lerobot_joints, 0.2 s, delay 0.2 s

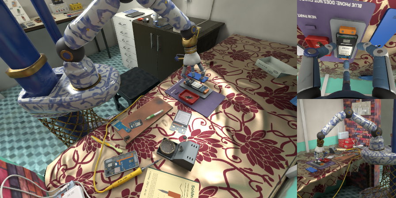R joints -1 48 9 83 -32 43 14, 647 12 71, 20 -23 -95, 95 28 13, 60, tips 0 -38 147, 33 19 147, -33 19 147. Torso joints 455. Base. Camera 385 -590 541, 0 71 -71, 100 -6 -6
{"j1.pos": -1.1, "j2.pos": 48.0, "j3.pos": 9.4, "j4.pos": 83.4, "j5.pos": -32.0, "j6.pos": 43.3, "j7.pos": 13.7, "grip.pos": 42, "thumb_x.pos": 0.0, "thumb_y.pos": -37.9, "thumb_z.pos": 146.9, "index_x.pos": 33.1, "index_y.pos": 19.3, "index_z.pos": 146.7, "middle_x.pos": -33.2, "middle_y.pos": 19.0, "middle_z.pos": 146.5, "t1.pos": 455.1, "forward.pos": 0.0, "left.pos": 0.0, "turn_left.pos": 0.0}

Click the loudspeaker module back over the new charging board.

{"j1.pos": 2.6, "j2.pos": 49.6, "j3.pos": 12.7, "j4.pos": 79.9, "j5.pos": -26.4, "j6.pos": 47.1, "j7.pos": 11.8, "grip.pos": 24, "thumb_x.pos": 0.0, "thumb_y.pos": -22.6, "thumb_z.pos": 143.9, "index_x.pos": 18.8, "index_y.pos": 10.5, "index_z.pos": 143.7, "middle_x.pos": -18.7, "middle_y.pos": 11.1, "middle_z.pos": 143.6, "t1.pos": 455.1, "forward.pos": 0.2, "left.pos": 0.1, "turn_left.pos": 0.0}
